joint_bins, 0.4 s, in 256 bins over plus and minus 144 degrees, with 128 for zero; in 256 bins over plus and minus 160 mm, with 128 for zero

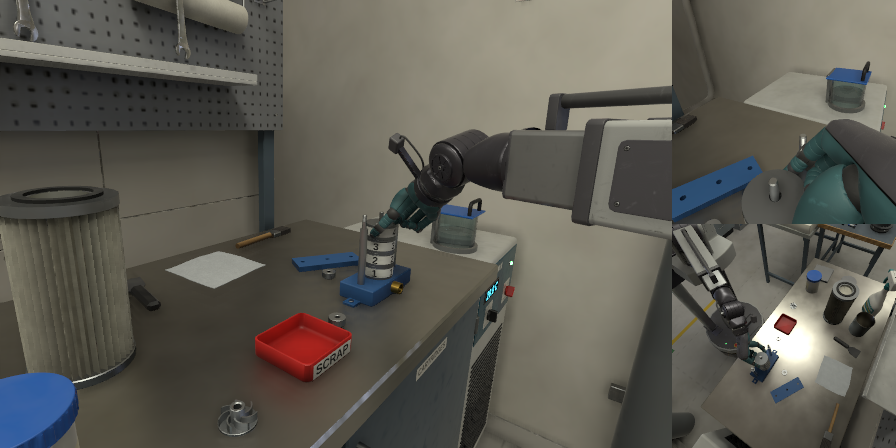R joints 19 87 67 -17 -38 76, 730 -247 126, 61 19 -77, 29 -96 -1, 31, tips 15 11 122, 15 79 123, 6 36 85, -8 31 77, -18 32 69. Torso joints 694. Base. Camera 330 340 319, 64 -72 -26, -74 -67 4

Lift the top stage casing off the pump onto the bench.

128 128 128 128 128 128 36 129 136 127 129 120 127 128 126 124 128 127 126 129 127 124 128 128 128 128
